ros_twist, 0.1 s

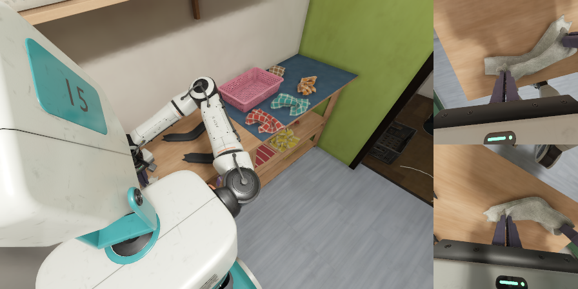R 429 -41 73, 15 10 -98, -30 95 5, 4. L 385 129 72, 6 -6 -100, -12 -99 5, 4. Base. Camera -134 -81 773, 56 -35 -75, -60 -79 -9

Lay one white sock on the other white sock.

right_twist: {linear: {x: -0.017, y: -0.024, z: -0.059}, angular: {x: 0.00, y: 0.00, z: 0.00}}
right_gripper: {position: 0.007}
left_twist: {linear: {x: -0.025, y: 0.018, z: -0.060}, angular: {x: 0.00, y: 0.00, z: 0.00}}
left_gripper: {position: 0.000}
cmd_vel: {linear: {x: 0.000, y: 0.000}, angular: {z: 0.00}}
